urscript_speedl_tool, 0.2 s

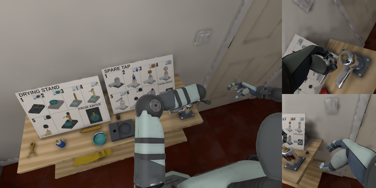R 487 741 502, -77 64 -8, -11 -1 99, 50, tips 13 8 104, 20 71 105, 5 71 105, -8 34 55. L 223 752 473, -1 100 -1, -4 -1 -100, 24, tips 13 -22 104, 21 -58 105, 4 -58 105, -8 -36 47. Base. Camera 909, -2 83 56, 100 3 0

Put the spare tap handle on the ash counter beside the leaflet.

speedl(in_tool([0.004, 0.003, 0.004, 0.00, 0.00, 0.00]), a=5) # right
rq_move(98) # right
set_thumb([0.000, 0.000, 0.000]) # right
set_index([0.000, 0.000, 0.000]) # right
set_middle([0.000, 0.000, 0.000]) # right
set_ring([0.000, 0.000, 0.000]) # right
speedl(in_tool([-0.180, -0.005, 0.158, 0.00, -0.01, 0.64]), a=5) # left
rq_move(226) # left
set_thumb([0.000, 0.000, 0.000]) # left
set_index([0.000, 0.000, 0.000]) # left
set_middle([0.000, 0.000, 0.000]) # left
set_ring([0.000, 0.000, 0.000]) # left
set_base([0.000, 0.000, 0.00])
